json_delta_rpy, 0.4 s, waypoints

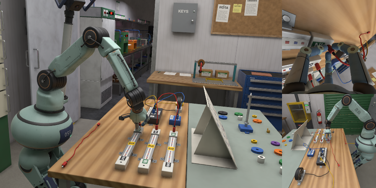R 473 41 47, -3 60 -80, -2 80 60, 15, tips 0 -12 144, 16 7 145, -16 6 145. Base. Camera 754 -1245 561, -21 95 -25, 97 23 5

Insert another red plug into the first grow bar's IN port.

{"arm": {"position": {"x": 0.0, "y": -8.6, "z": 10.9}, "grip": 0.20, "thumb": {"thumb_x": 0.0, "thumb_y": -11.8, "thumb_z": 3.5}, "index": {"index_x": 3.0, "index_y": 3.0, "index_z": 2.0}, "middle": {"middle_x": -3.0, "middle_y": 4.0, "middle_z": 2.0}}}
